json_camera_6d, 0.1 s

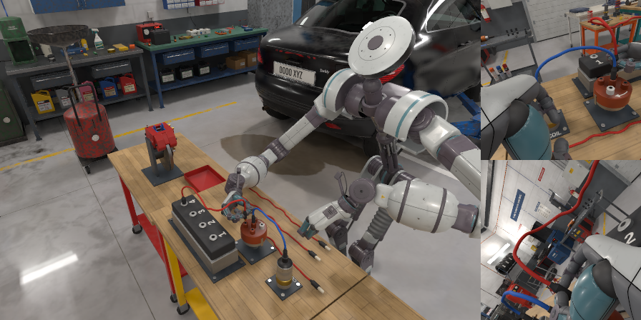R 21 225 1228, 63 40 -67, -78 35 -52, 0, tips 26 43 133, 27 70 135, 9 56 79. L 257 263 1148, -16 64 75, 84 -31 45, 15, tips 24 -33 133, 25 -83 136, 9 -54 93. Base. Camera 1009, -4 -85 -52
{"right": {"position": [0.021, 0.225, 1.228], "rotation": [-0.032, -0.847, -0.531, -0.778, 0.354, -0.519], "gripper": 0.000, "thumb": [0.026, 0.043, 0.133], "index": [0.027, 0.070, 0.135], "middle": [0.009, 0.056, 0.079]}, "left": {"position": [0.257, 0.263, 1.148], "rotation": [-0.522, -0.701, 0.486, 0.838, -0.314, 0.446], "gripper": 0.015, "thumb": [0.024, -0.033, 0.133], "index": [0.025, -0.083, 0.136], "middle": [0.009, -0.054, 0.093]}, "base": [0.000, 0.000, 0.000]}

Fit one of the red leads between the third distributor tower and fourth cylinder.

{"right": {"position": [0.023, 0.227, 1.231], "rotation": [-0.031, -0.847, -0.530, -0.777, 0.354, -0.520], "gripper": 0.001, "thumb": [0.031, 0.067, 0.120], "index": [0.033, 0.046, 0.118], "middle": [0.009, 0.056, 0.079]}, "left": {"position": [0.257, 0.262, 1.148], "rotation": [-0.522, -0.701, 0.487, 0.838, -0.314, 0.446], "gripper": 0.015, "thumb": [0.025, -0.032, 0.133], "index": [0.025, -0.083, 0.136], "middle": [0.009, -0.054, 0.093]}, "base": [0.000, 0.000, 0.000]}
